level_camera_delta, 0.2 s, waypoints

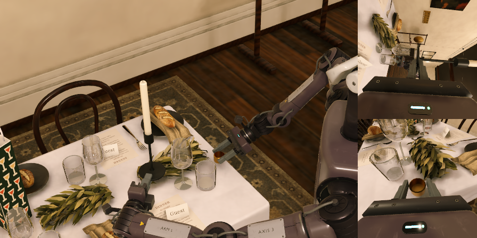R 73 1494 1667, -83 50 -24, -28 0 96, 48. L -163 1293 1344, 26 1 96, 0 -100 1, 6. Camera 1540, -3 62 79, 100 5 0

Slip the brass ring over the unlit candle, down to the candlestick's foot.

R488452489500500501490 L500499499501500502495
